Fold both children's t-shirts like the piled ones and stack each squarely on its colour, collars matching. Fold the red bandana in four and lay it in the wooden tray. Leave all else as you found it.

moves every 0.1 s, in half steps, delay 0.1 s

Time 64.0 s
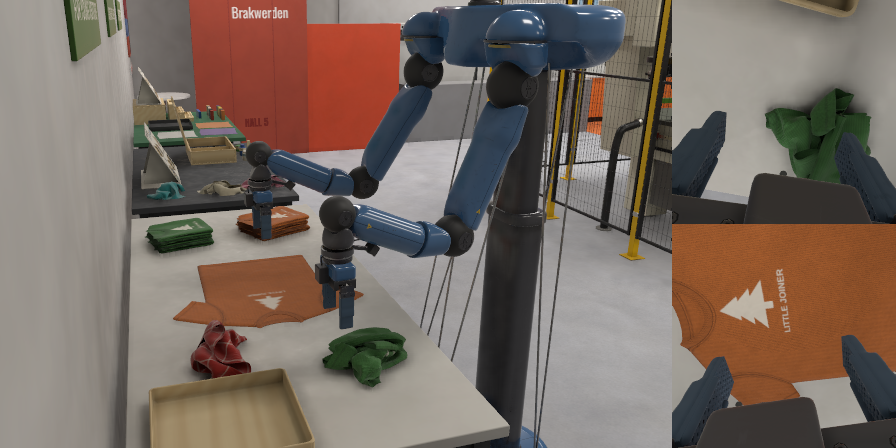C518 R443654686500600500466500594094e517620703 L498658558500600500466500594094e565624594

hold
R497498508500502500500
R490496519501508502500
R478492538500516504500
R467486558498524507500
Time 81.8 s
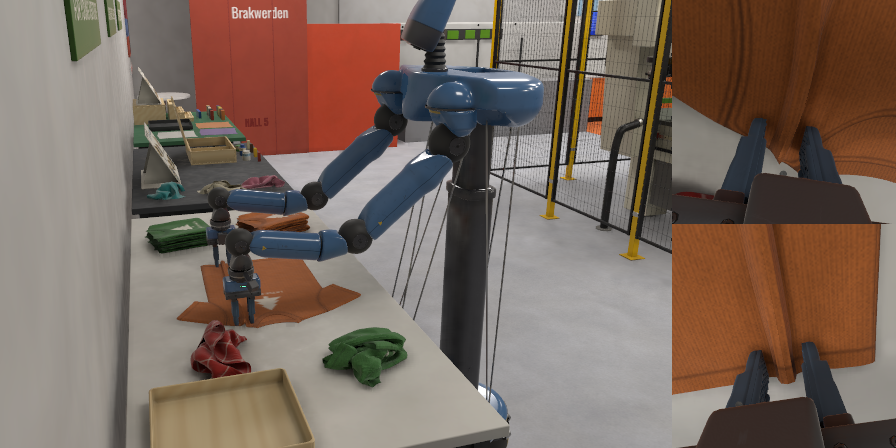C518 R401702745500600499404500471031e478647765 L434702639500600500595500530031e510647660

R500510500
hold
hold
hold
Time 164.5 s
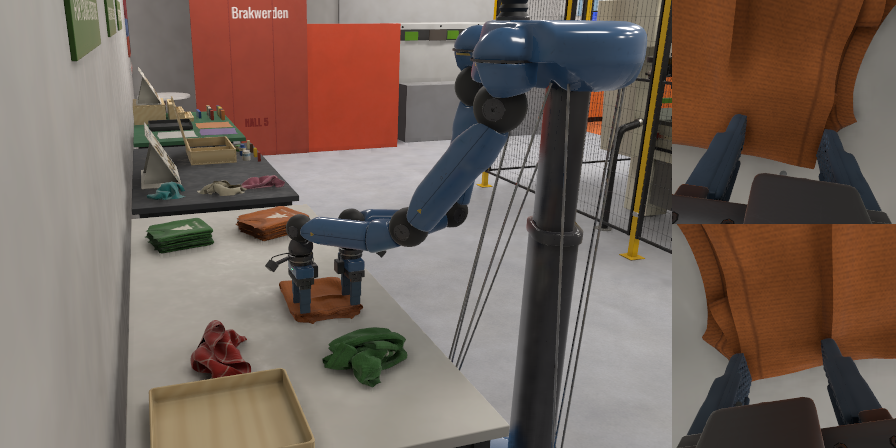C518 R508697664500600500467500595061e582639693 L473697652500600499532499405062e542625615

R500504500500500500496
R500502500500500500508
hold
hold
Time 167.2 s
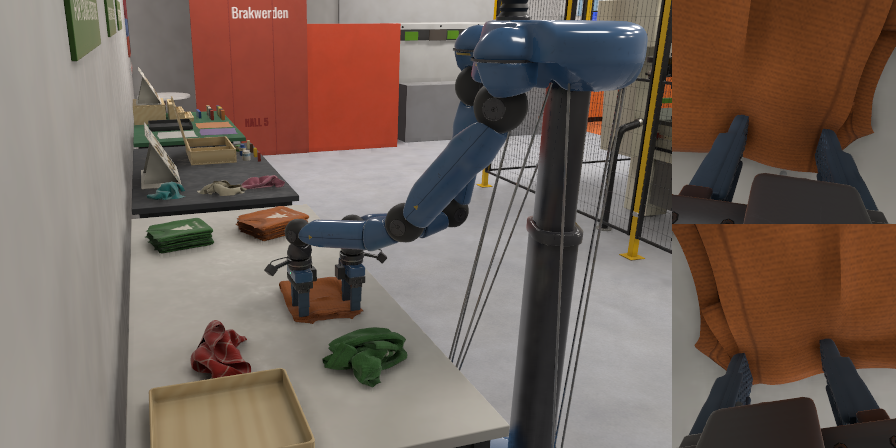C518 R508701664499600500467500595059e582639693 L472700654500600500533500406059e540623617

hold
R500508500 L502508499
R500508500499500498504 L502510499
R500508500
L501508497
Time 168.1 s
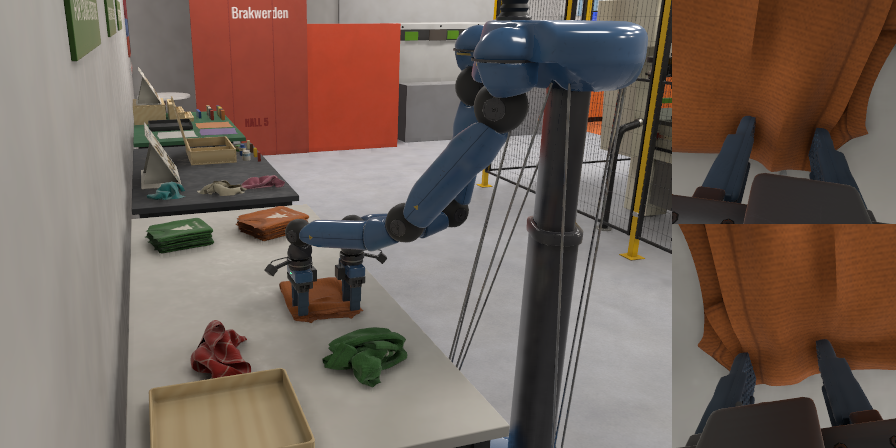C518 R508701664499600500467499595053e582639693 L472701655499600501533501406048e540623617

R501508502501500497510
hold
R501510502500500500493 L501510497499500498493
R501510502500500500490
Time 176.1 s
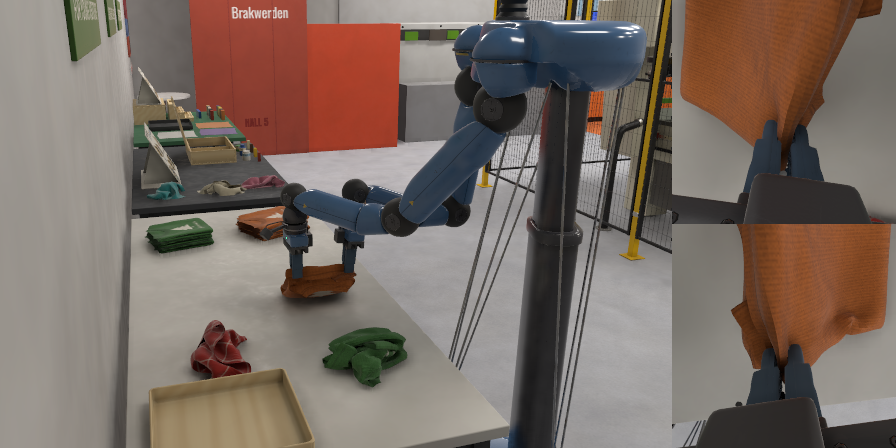C518 R505676671490599497469500595008e584639695 L469676662500600500531500405011e537620620

R492458524500502504500 L490456523500502500500
R495466519500502504500 L492468518
R496478512 L496478512500502500500
R498488507
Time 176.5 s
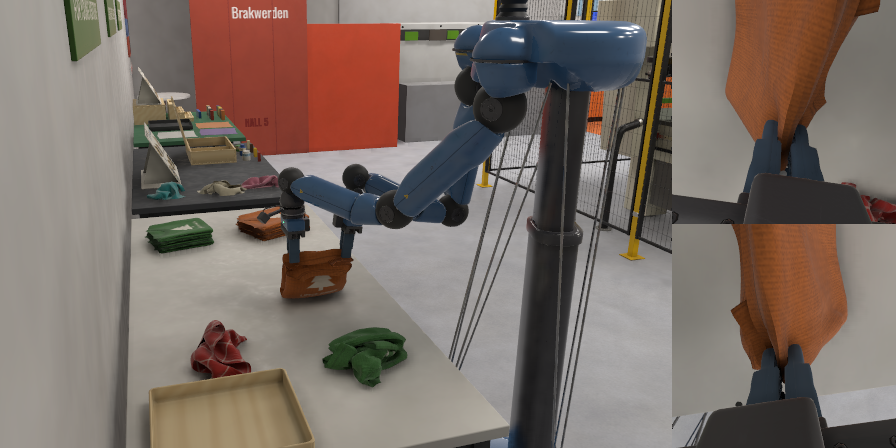C518 R503667676487599496471500596008e583639696 L467667667500600500530500404011e534616624

L498496501
hold
L500498500
hold
R502496499 L500496500
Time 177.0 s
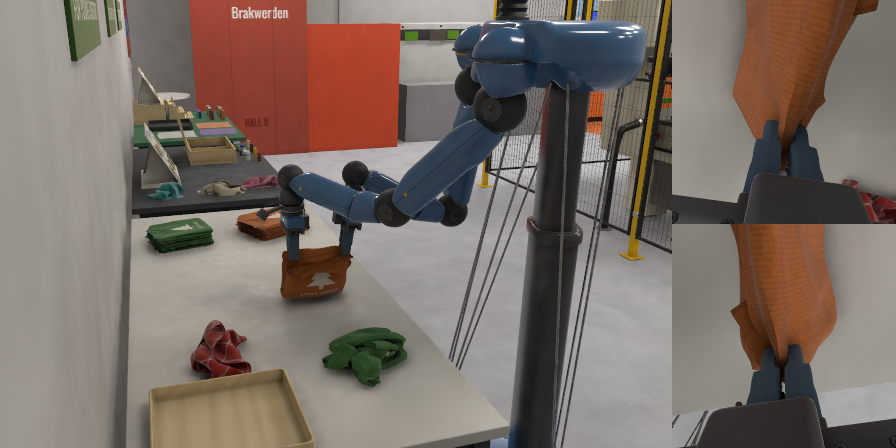C518 R503666677487599496471500596008e582639695 L466666667500600501529501404011e534616624

R502484499e503484501 L500484500e498482501
R502468499e503466501 L500466500e498464501
R502454499e500456500 L500452500e499456503
R502446499e496458500 L502446499e499456503
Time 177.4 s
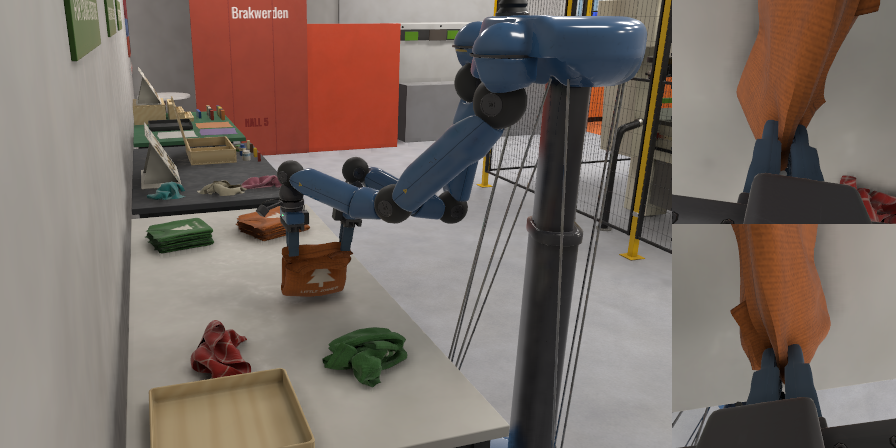C518 R503662677486599496471500596008e582635695 L466662668500600501529501404011e534612624

R500450500e497458499 L500450500e498458501
R500458500e500460500 L500458500e498458501
R501460502e500460500 L500460500e500458500
R500460500e503460501 L499460498e500458500
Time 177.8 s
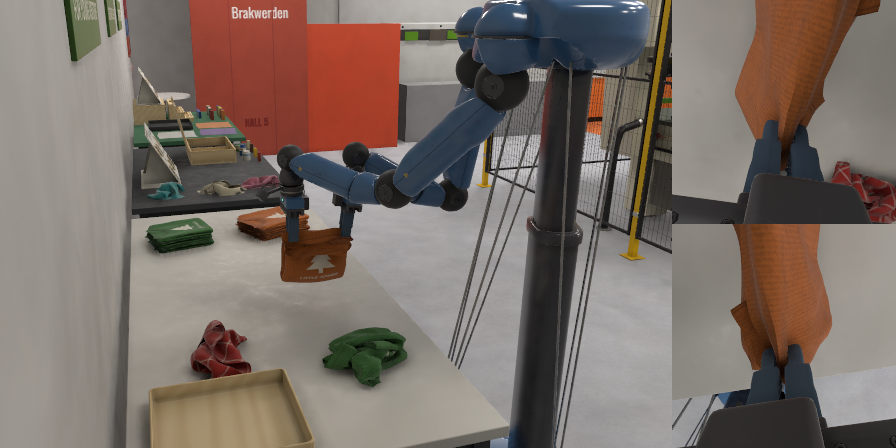C518 R503651677486599496471500596008e582626695 L467651668500600501529501404011e533603625

R502466499e504460500 L499466498e500458500
R502482499e507470502 L502482499e500470500
hold
hold
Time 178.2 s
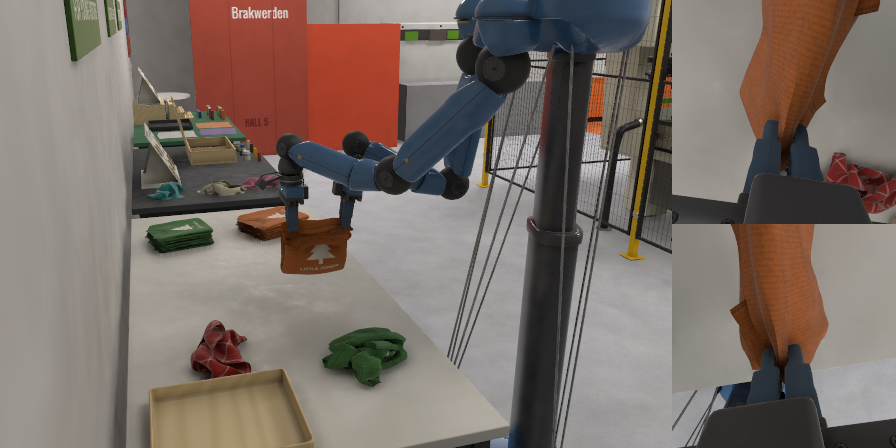C518 R503644677487599496471500596008e583618695 L466644667500600500529500404011e534594624

hold
hold
hold
hold
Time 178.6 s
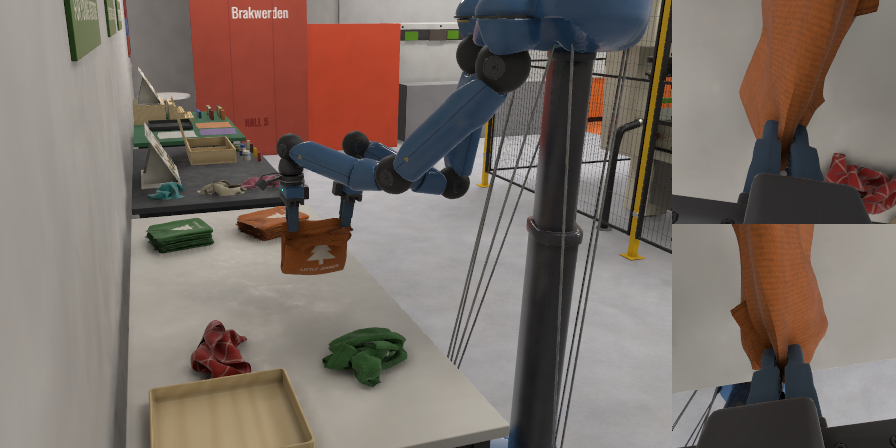C518 R503645677487599496471500596008e583618696 L467645668500600500529500404011e534594624

hold
hold
hold
R501496502500498500500 L499498498498498501500
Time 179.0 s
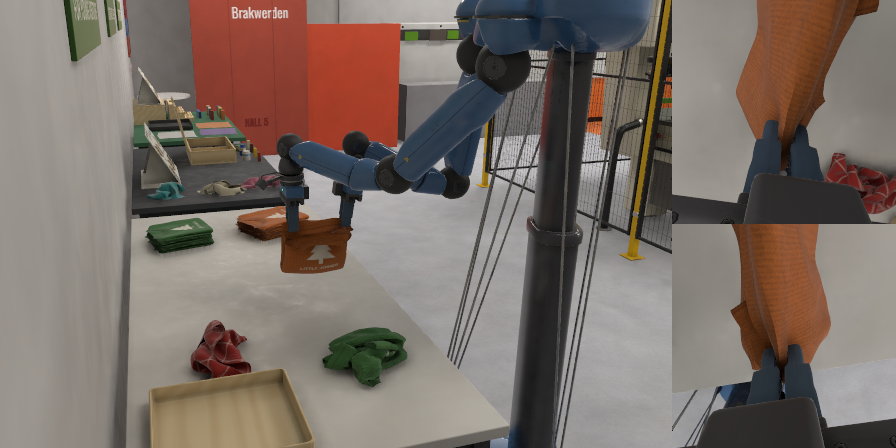C518 R503645677486599496471500596008e583618695 L467644667500600500529501404011e534594624

R502496506498494501500 L501496497498494501500
R505496509500490500500 L507496495498490501500
R507498512502486499500 L512498493500486500500
R509498518503482501500 L516498492500480500500
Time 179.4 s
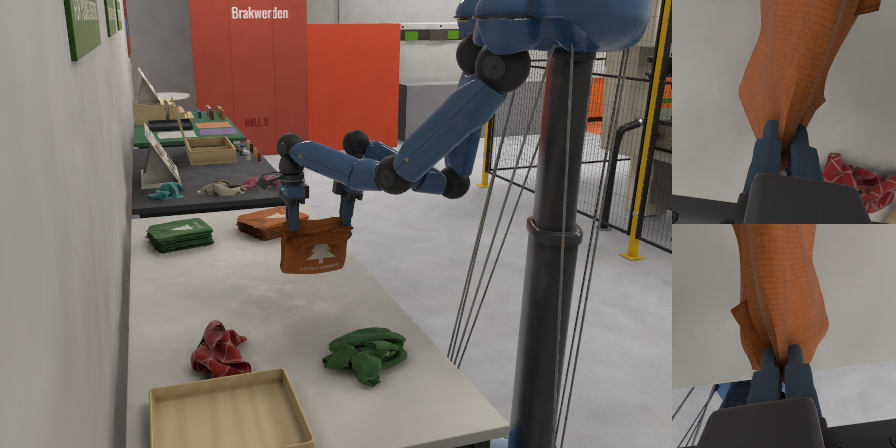C518 R503644678486599495467500594008e583618696 L467644667500600500533500406011e534595624

R511498522503476503500 L522498489500476500500
R509498524503472503500 L525498488498472501500
R508500527503470503500 L527500487498468501500
R508500527506468504500 L530498488499468503500
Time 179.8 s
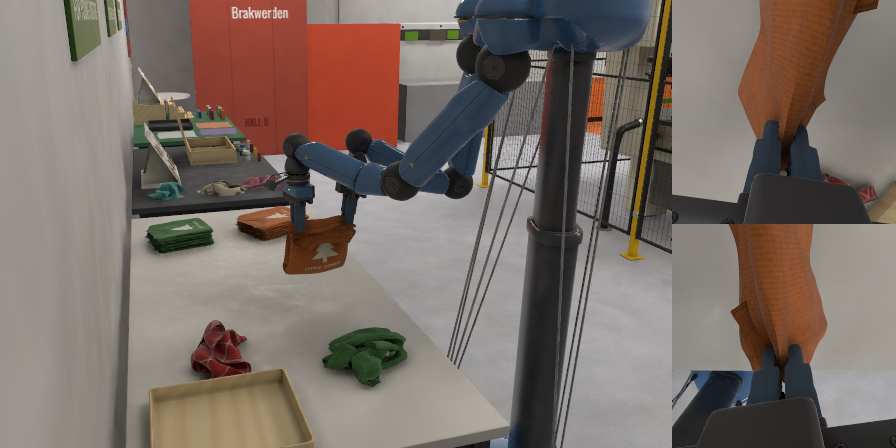C518 R505644682486599495451498587008e586618697 L472644665499600499549500413011e538598622

R507498525506468504500 L532498490499468503500
R507498525506468504500 L532498490499468503500
R505498524506468504500 L533500491499466503500
R502498523506468504500 L536500493499466503500
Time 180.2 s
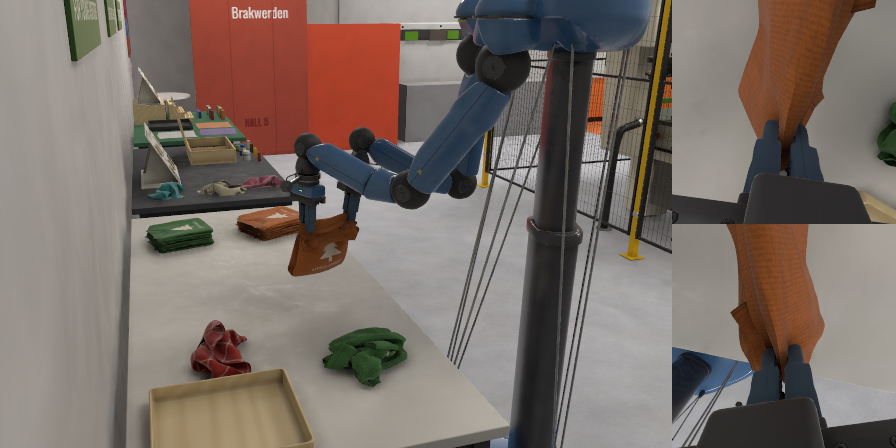C518 R507644688484599494432493573008e589618698 L478644663498600499569501427011e544603620

R502498523505466502500 L536498493500468504500
R502498523505466502500 L536498494500468504500
R502498521506468504500 L536500494500466504500
R500498517506468504500 L539500496500466504500
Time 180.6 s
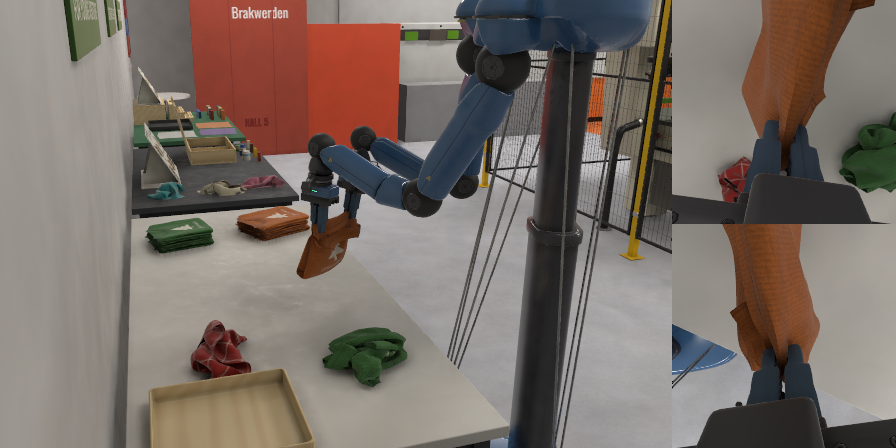C518 R507644693483598494416489553008e590618698 L486643661495600498585503447011e551607617

R500498517506468504500 L540498498500468506500
R499498515506468504500 L540498498500468506500
R498498516507468506500 L540498499502468506500
R497498514507468506500 L539498502502468506500
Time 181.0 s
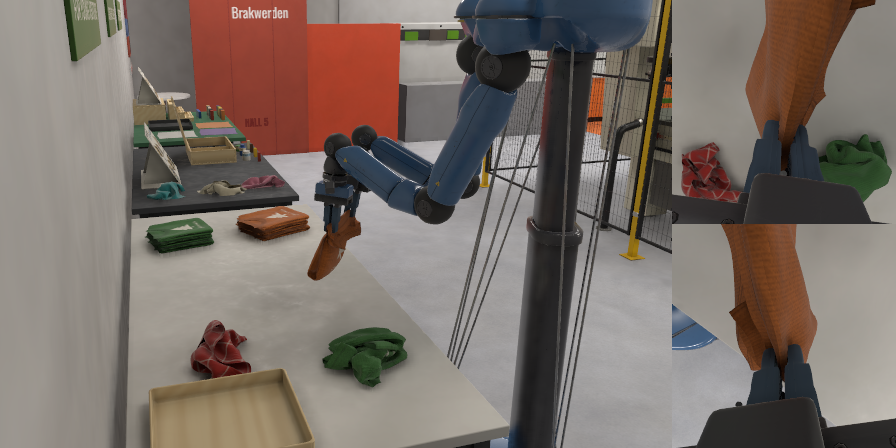C518 R507643696481598493406484531008e591618699 L495643661491600496595507470011e558611614

R498498511506468504500 L540498504501468508500
R498498511506468504500 L541500506501466508500
R497498510508468503500 L541500506501466508500
R497500508508468503500 L542498508502468510500
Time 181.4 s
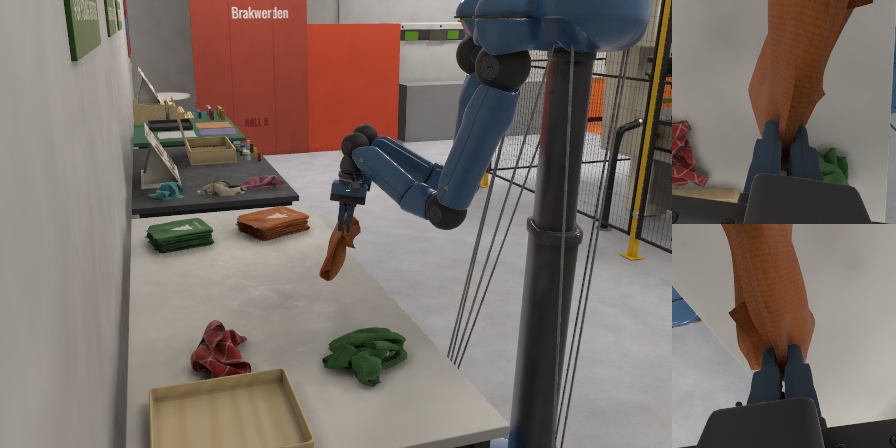C518 R506643699479598493402480506008e591618699 L504643662486599495599513494011e565614612

R498498505506470504500 L542498508504468509500
R498498505506472504500 L538500509503470507500
R497498503506474504500 L533500509501474508500
R498498501504478505500 L526498507503480507500
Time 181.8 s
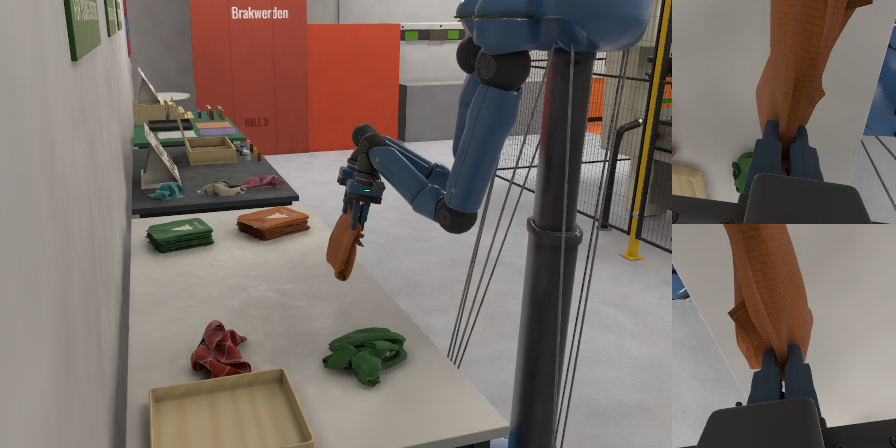C518 R506643701478597492404477483008e591618699 L512643663481598493596520518011e570615610

R498498501503484503500 L519500505502484506500
R500500500503490501500 L513500506501488504500
R500500500503494501500 L508498503
L504498500500498500500
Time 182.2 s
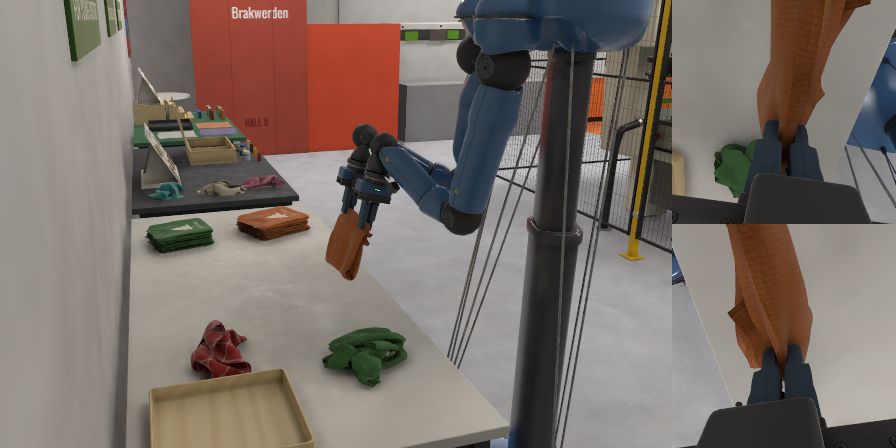C518 R505643701477597492408476470008e591618699 L517643665477597492592524530011e573616609

L502500499500498500500
R500500500500498500500
hold
L500498500
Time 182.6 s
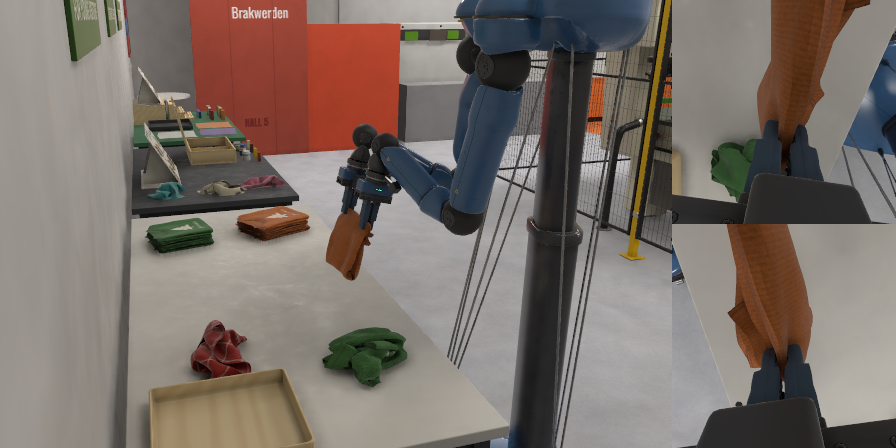C518 R505643701477597492408476468008e591619699 L517643665477597492592524532011e573616609

hold
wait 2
L501498497
hold
hold
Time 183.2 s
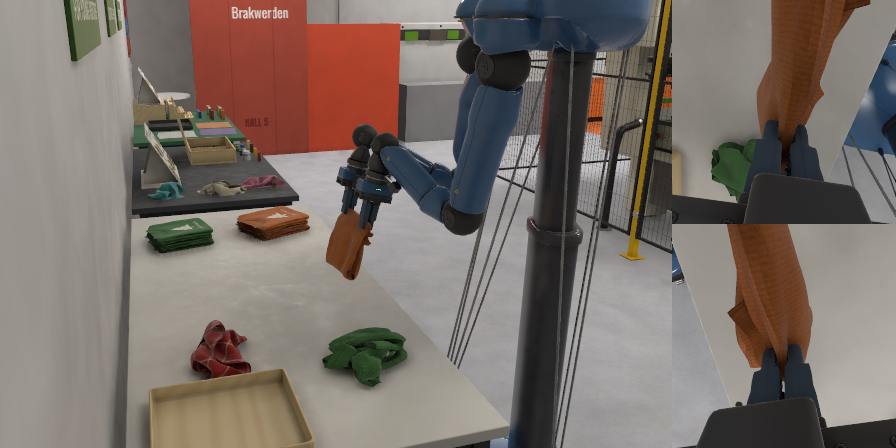C518 R505643701477597492408476468008e591619699 L517643665477597492592524532011e573616609

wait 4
B500497501
B501493502
B502489503
B502486503
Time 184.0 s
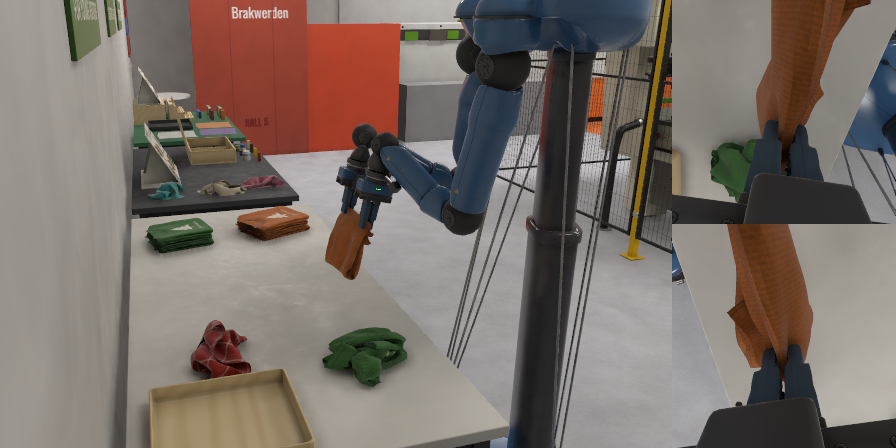C518 R505643702477597492408476468008e591619700 L517643666477597492592524532011e573616610

L500500504 B502481504
B503477506
B503473507
B504470508
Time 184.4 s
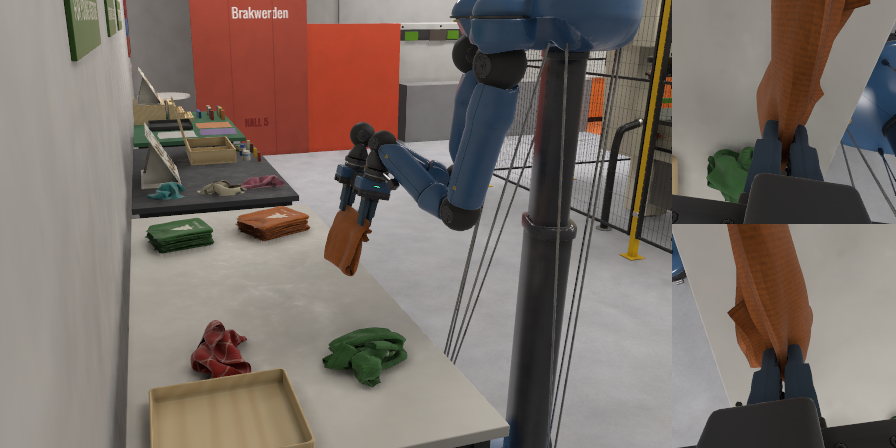C518 R504643709478597492409476466008e590619708 L516643674477597491591524533011e573616618

B504466509
B505463510
B505459510
B506456511
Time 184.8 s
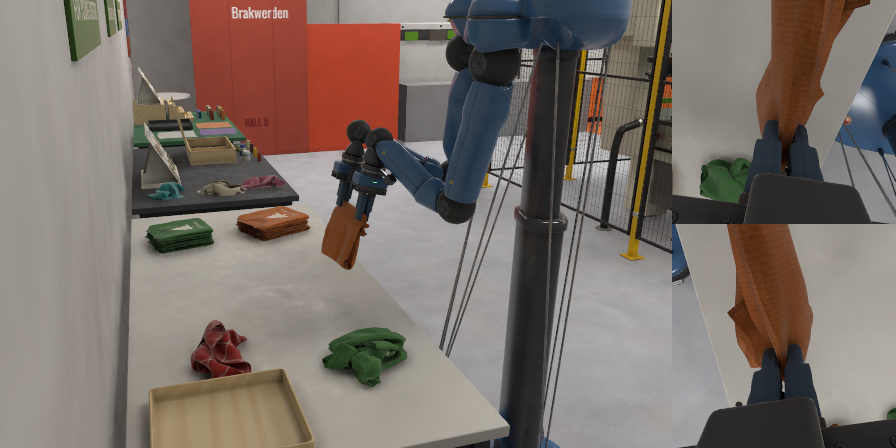C518 R501643722478597491410476464008e587619722 L515643687478597491590524536011e573616632

B506453512
B507451513
B507448513
B507446514
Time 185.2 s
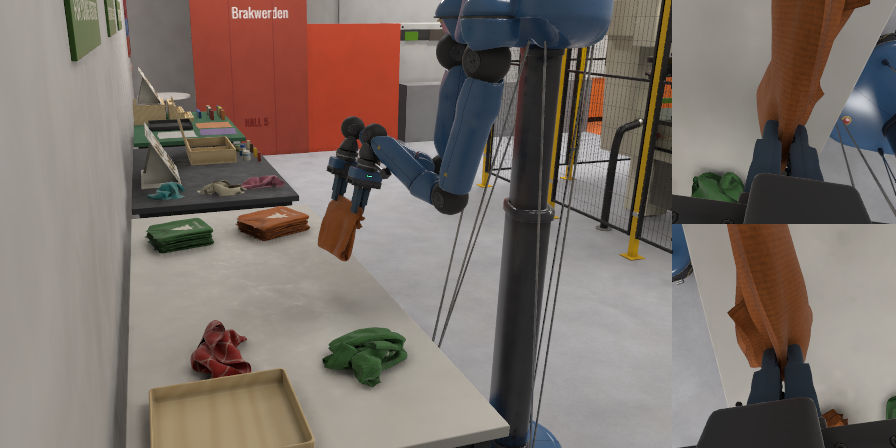C518 R497643739478597490411476461008e583619742 L512643704478597490589524539011e573616651

B507444514
B508442515
B508440515
B508438516
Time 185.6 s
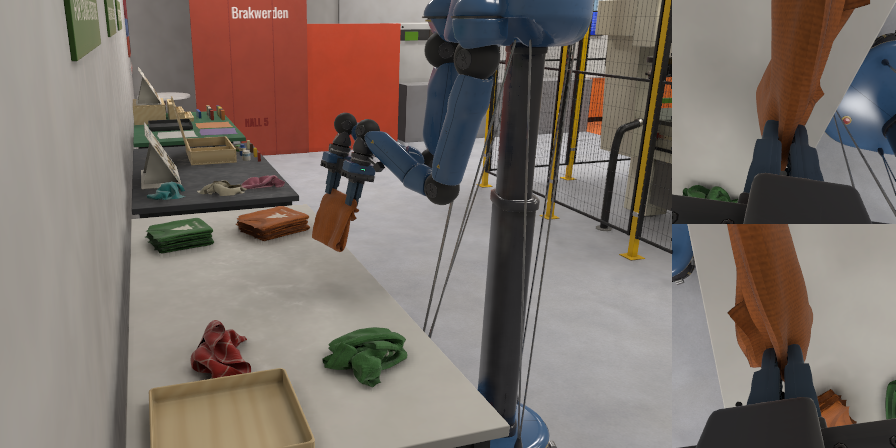C518 R492643759479597489413476457008e578619765 L508643725478597489587524543011e571616674

B508438516
B509437516
B509437516
B509436516
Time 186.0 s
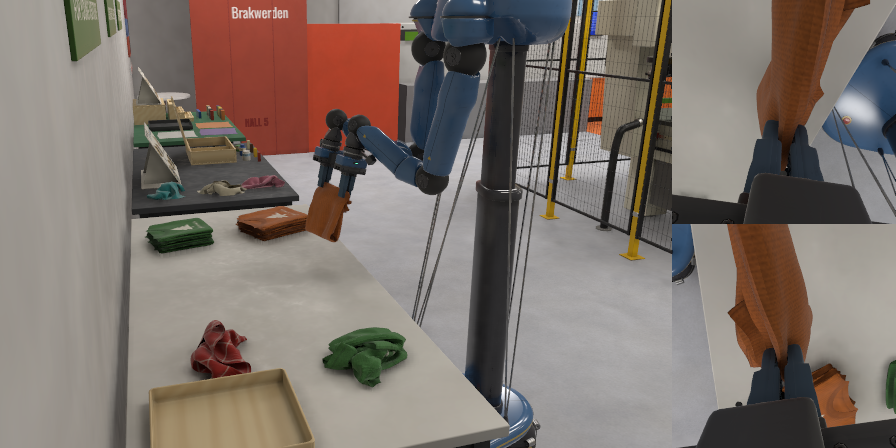C518 R484643781479597488415476453008e570619791 L503643748479597488585524547011e568616699

B508436516
B508436516
B508437516
B509438516
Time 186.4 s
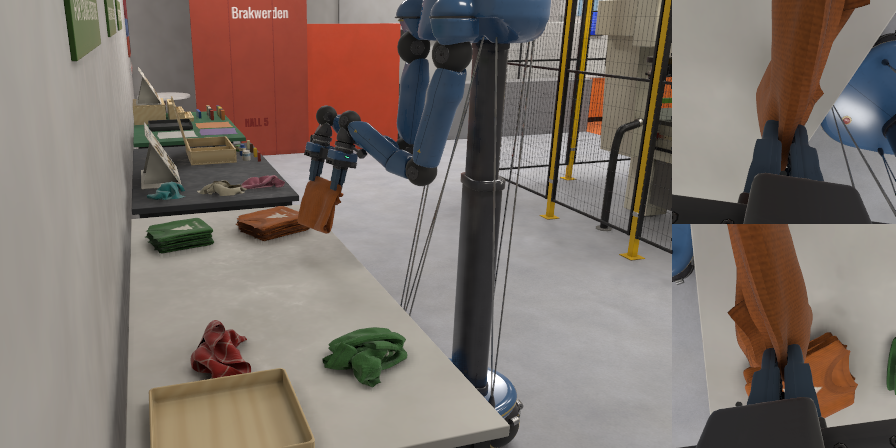C518 R476643803480597487418476448008e561619817 L496643771480597487582524551011e564616726

B509439516
B508440516
B507442515
R500498500 B508443514
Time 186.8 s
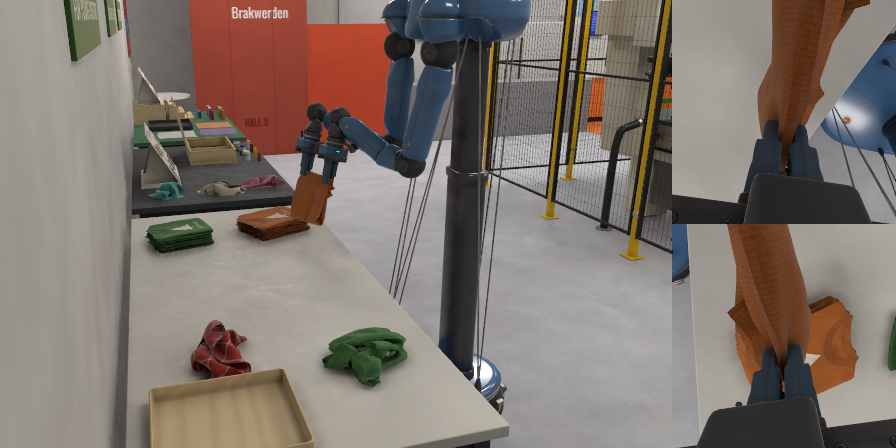C518 R467643823480597486420476444008e551618842 L488643792480597486580524555011e558616751

B508445514
B507447514
B506451513
B506453512
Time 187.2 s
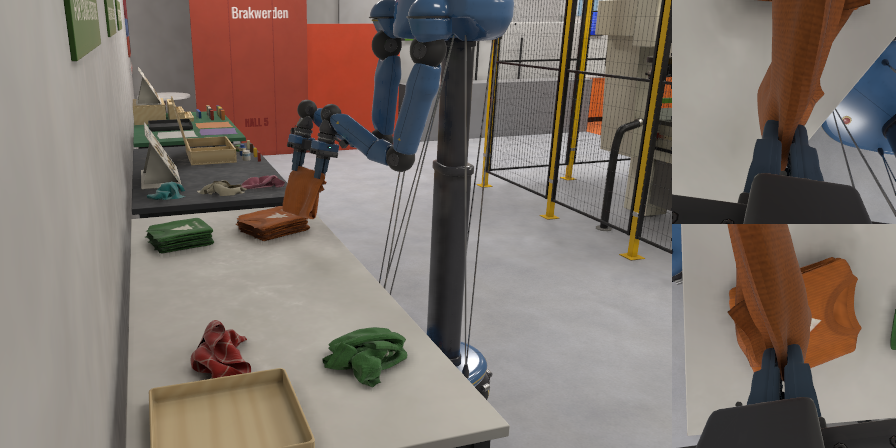C518 R458643841481597485423476441008e541618864 L481643811481597485577524559011e552616773

B506456511
B505459510
B505462510
B504465509
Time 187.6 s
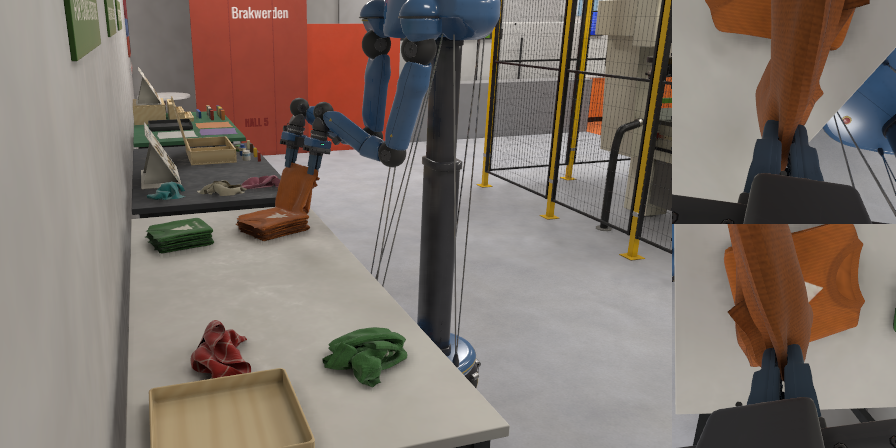C518 R450643855482597485425476439008e533618881 L474643825481597484575524561011e546616790

B504469508
B503473507
B503476506
B503480505
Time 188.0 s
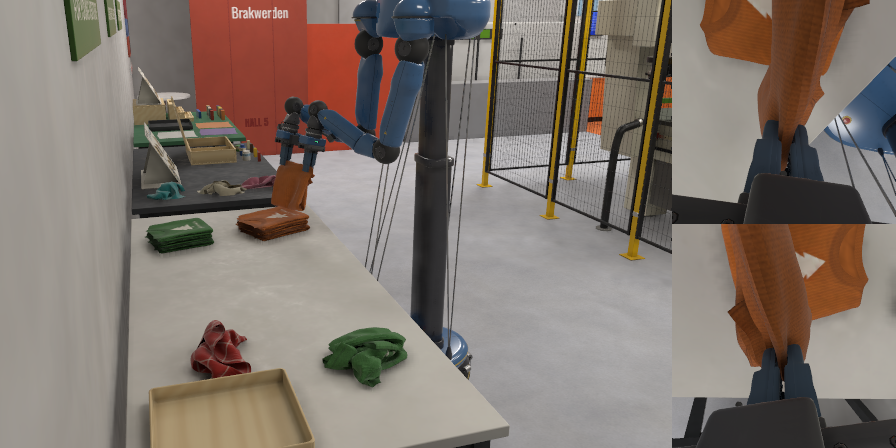C518 R445643865482597484426476437008e526618893 L469643836482597484574524563011e542616803

B502485504
B501489503
B501493502
B501496501
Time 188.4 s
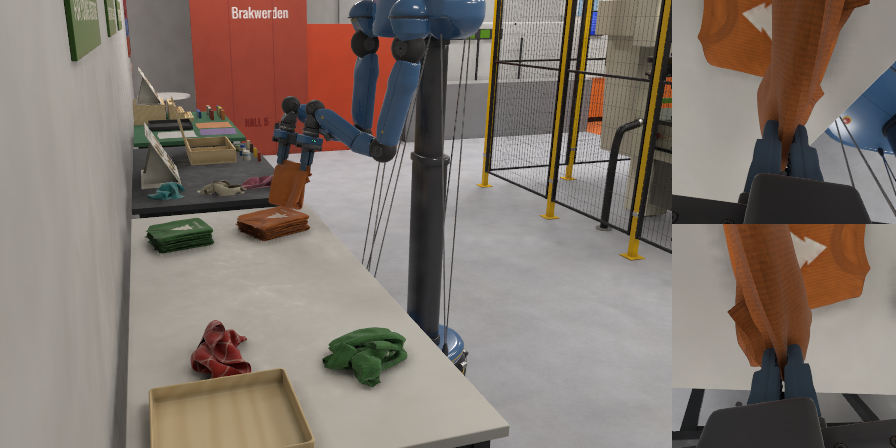C518 R442643869482597484427476436008e523618899 L467643840482597484573524564011e540616809

hold
hold
hold
hold
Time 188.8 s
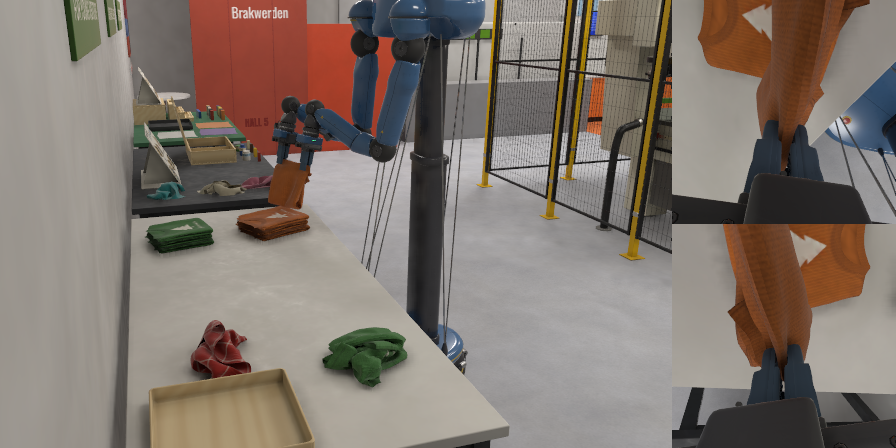C518 R442643869482597484427476436008e522618900 L467643840482597484573524564011e540616810

hold
B498499500
B491495500
B481489500
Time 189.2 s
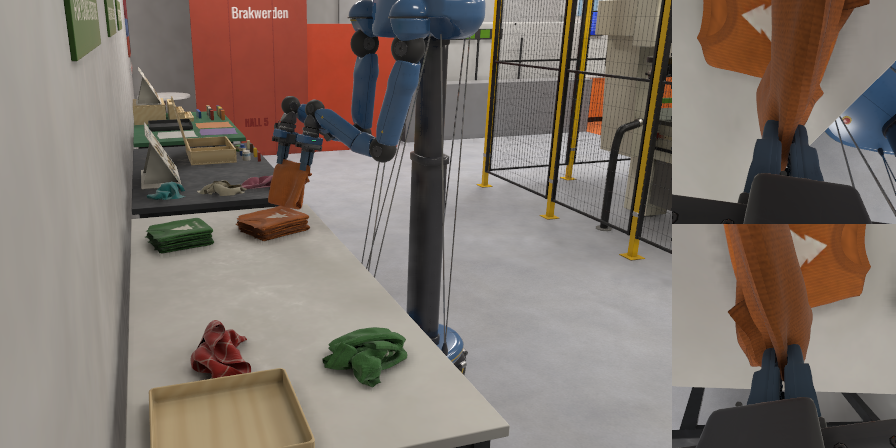C518 R442643869482597484427476436008e522618900 L467643841482597484573524564011e540616810

B475485500
B478487500
B487492500
hold
